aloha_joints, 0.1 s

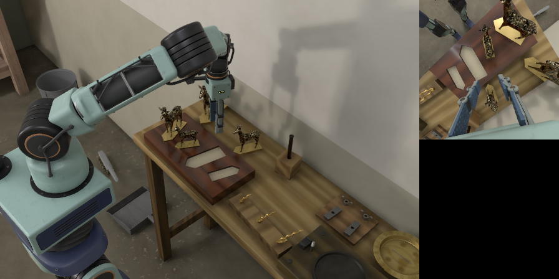R joints 42 59 57 98 -58 58 -112, 546 -28 144, 0 0 -100, 51 86 0, 51. Torso joints 451. Base. Camera -243 -759 1081, 52 50 -69, 69 -72 0
[0.729, 1.031, 0.997, 1.710, -1.016, 1.012, -1.954, 0.37, 0.451, 0.000, 0.000, 0.000]

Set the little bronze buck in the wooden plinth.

[0.740, 1.092, 1.016, 1.556, -1.020, 1.093, -2.108, 0.37, 0.451, 0.000, 0.000, 0.000]
